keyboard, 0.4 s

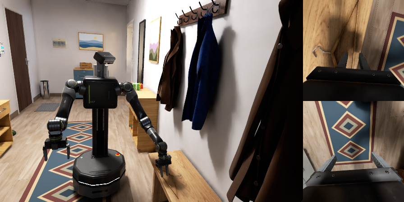R -527 636 953, 0 100 0, 96 1 27, 110. L 148 871 1154, 15 94 -31, -91 1 -41, 34. Camera 910, 1 26 97, 100 -6 0

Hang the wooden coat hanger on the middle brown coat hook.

L> f20
